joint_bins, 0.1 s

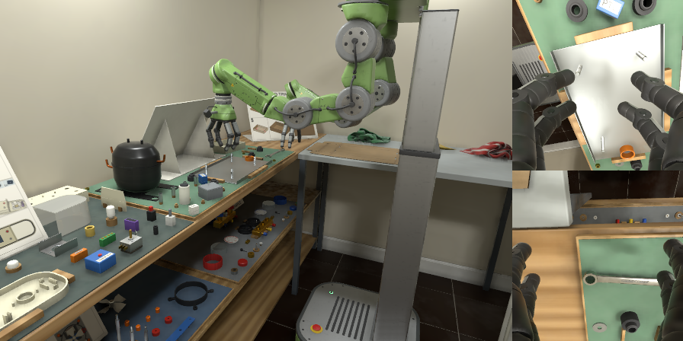R joints 20 -17 58 72 119 149 9, 442 -326 882, 0 0 -100, 0 100 0, 126, tips 18 -74 147, 18 74 147, -18 74 147, -18 -74 147. L joints -1 -3 66 55 107 163 -87, 527 186 960, 0 -1 -100, 97 -26 0, 55, tips 18 41 147, 18 -31 147, -18 -31 147, -18 31 147. Torso joints 725. Base. Camera -93 1272 1248, 39 -87 -29, -91 -42 2

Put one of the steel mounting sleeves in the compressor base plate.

128 128 128 128 128 128 128 255 128 128 128 128 128 128 128 128 128 128 128 128 136 130 129 125 127 130 140 77 128 124 128 128 125 128 128 125 128 128 130 128 128 128 128 128
